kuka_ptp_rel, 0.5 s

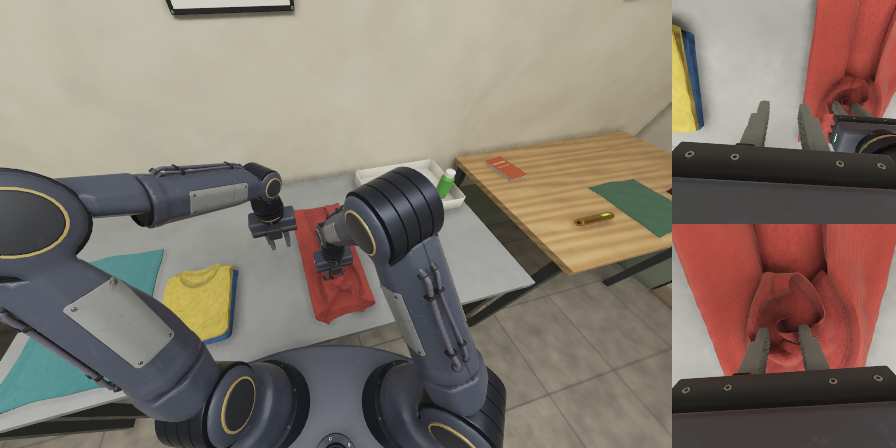R joints -52 54 -28 105 10 36 8, 399 9 34, 0 0 -100, 27 -96 0, 32. L joints -3 21 14 106 -27 63 47, 417 159 181, 0 0 -100, 26 -96 0, 31. Torso joints 498. Base. Head 0 50. Camera 50 1 708, 64 0 -77, 0 -100 0

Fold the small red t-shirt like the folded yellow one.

R: PTP_REL {A1 0.32, A2 0.48, A3 0.23, A4 0.02, A5 0.09, A6 -0.57, A7 -0.09}
